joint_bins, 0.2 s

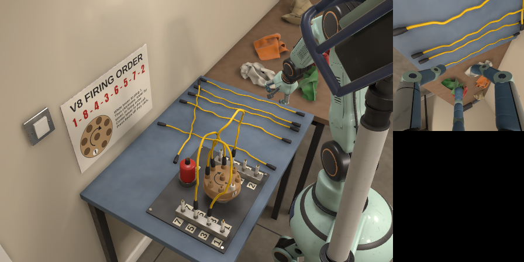R joints 46 12 130 -17 3 17, 312 -362 1002, 29 -42 -86, 63 -59 50, 56, tips 0 -36 146, 31 18 146, -31 18 146. Torso joints 292. Base. Camera -7 830 1904, 37 -63 -69, -86 -52 1

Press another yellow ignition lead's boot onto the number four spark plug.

133 129 130 158 154 133 100 128 128 128 128 128 128 128 128 128 128 128 128 128
